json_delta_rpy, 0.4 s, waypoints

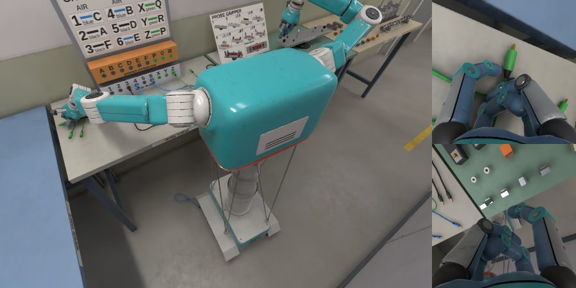R 400 -405 1117, 19 7 -98, -92 -33 -20, 0, tips 0 17 96, 15 0 123, 0 -16 70, -15 0 123. L 552 720 850, 22 60 -77, 24 73 64, 0, tips 0 -17 96, 13 0 121, 0 16 69, -13 0 121. Base. Camera -424 404 1597, 55 -29 -78, -45 -89 1

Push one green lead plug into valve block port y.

{"right": {"position": {"x": 0.4, "y": 1.0, "z": 0.3}, "thumb": {"thumb_x": 0.0, "thumb_y": 6.4, "thumb_z": -11.7}, "index": {"index_x": -0.1, "index_y": 0.0, "index_z": 0.0}, "middle": {"middle_x": 0.0, "middle_y": -1.1, "middle_z": 7.1}, "ring": {"ring_x": 0.1, "ring_y": 0.0, "ring_z": 0.0}}, "left": {"position": {"x": -5.2, "y": -4.1, "z": 8.4}, "rotation": {"roll": -0.2, "pitch": 0.3, "yaw": 0.1}, "thumb": {"thumb_x": 0.0, "thumb_y": -6.5, "thumb_z": -11.5}, "index": {"index_x": 10.5, "index_y": 0.0, "index_z": 5.0}, "middle": {"middle_x": 0.0, "middle_y": 0.7, "middle_z": 6.5}, "ring": {"ring_x": -0.7, "ring_y": 0.0, "ring_z": 0.5}}}
